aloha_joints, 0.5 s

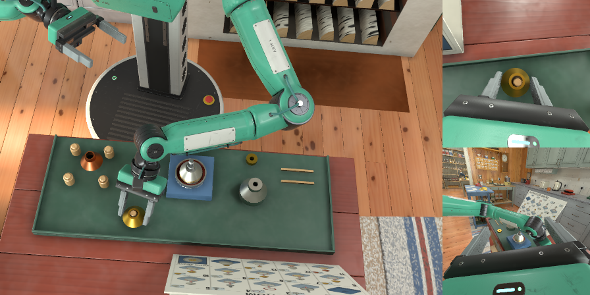R joints 78 45 -75 144 26 -32 -132, 408 38 317, 35 93 -7, 91 -32 25, 110. L joints 61 40 -69 105 -141 73 55, 682 171 38, 59 -8 -80, -12 -99 0, 57. Torso joints 564. Base. Camera 1094 403 1233, -48 -5 -88, -22 97 7
[1.061, 0.704, -1.212, 1.827, -2.456, 1.280, 0.961, 0.52, 1.354, 0.786, -1.311, 2.513, 0.446, -0.555, -2.310, 1.00, 0.564, 0.000, 0.000, 0.000]

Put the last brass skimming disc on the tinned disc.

[1.129, 0.770, -1.176, 1.931, -2.364, 1.363, 0.961, 0.43, 1.355, 0.785, -1.311, 2.514, 0.447, -0.557, -2.310, 1.00, 0.564, 0.000, 0.000, 0.000]
